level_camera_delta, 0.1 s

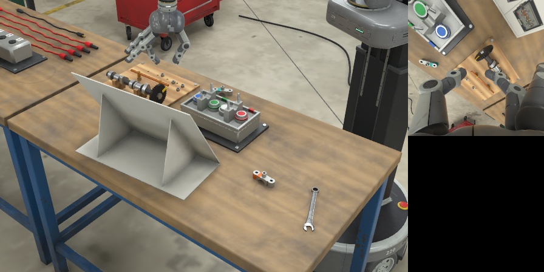R -135 810 1574, -7 100 1, -99 -7 -14, 41, tips 0 -33 176, 30 125 157, 0 31 178, -30 125 157. Base. Camera 1803, -1 58 81, 100 1 0

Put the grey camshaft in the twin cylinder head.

R501499501500500500499t500500500i500501500m500500500r500501500 B518500483
